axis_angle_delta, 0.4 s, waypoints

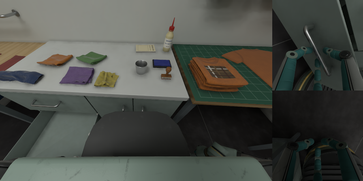R 132 -418 -21, 0 0 -100, -87 50 0, 24, tips 0 -20 147, 18 10 146, -17 10 147. L 7 531 79, 86 8 -50, 50 4 86, 34, tips 0 25 146, 21 -12 147, -21 -12 147. Base. Head 0 52. Camera 96 0 763, 62 0 -78, 0 -100 0

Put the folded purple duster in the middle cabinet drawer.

right position: 0.0 0.0 0.0; rotation: -0.16 0.99 0.01 0.1; gripper: 2.4; thumb: 0.0 0.0 0.0; index: 0.1 0.1 0.0; middle: 0.0 0.0 0.0
left position: -2.5 -0.3 1.5; rotation: -0.05 1.00 0.04 1.0; gripper: 3.4; thumb: 0.0 0.0 0.0; index: 0.0 0.0 0.0; middle: 0.0 -0.1 0.0
base: 0.0 0.0 0.0
